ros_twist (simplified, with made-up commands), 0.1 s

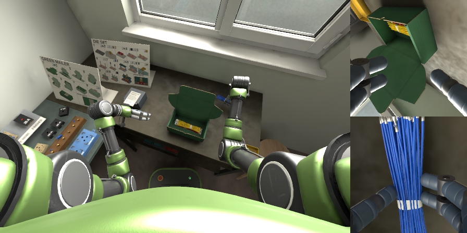R 607 -366 825, -3 2 -100, -84 55 4, 25, tips 0 -21 144, 12 22 146, -12 20 146. L 445 162 916, 8 -85 -53, 64 45 -63, 50, tips 0 34 146, 12 -33 146, -12 -32 146. Base. Head 0 62. Camera 98 0 1557, 47 0 -88, 0 -100 0

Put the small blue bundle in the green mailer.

right_twist: {linear: {x: -0.265, y: -0.018, z: 0.041}, angular: {x: 0.11, y: 0.00, z: -0.19}}
right_gripper: {position: 0.011}
right_thumb: {thumb_x: 0.000, thumb_y: 0.000, thumb_z: 0.000}
right_index: {index_x: 0.000, index_y: 0.000, index_z: 0.000}
right_middle: {middle_x: 0.000, middle_y: 0.000, middle_z: 0.000}
left_twist: {linear: {x: 0.000, y: 0.000, z: 0.000}, angular: {x: 0.00, y: 0.00, z: 0.00}}
left_gripper: {position: 0.049}
left_thumb: {thumb_x: 0.000, thumb_y: 0.000, thumb_z: 0.000}
left_index: {index_x: 0.000, index_y: 0.000, index_z: 0.000}
left_middle: {middle_x: 0.000, middle_y: 0.000, middle_z: 0.000}
cmd_vel: {linear: {x: 0.000, y: 0.000}, angular: {z: 0.00}}
head: {pan: 0.00, tilt: 0.00}
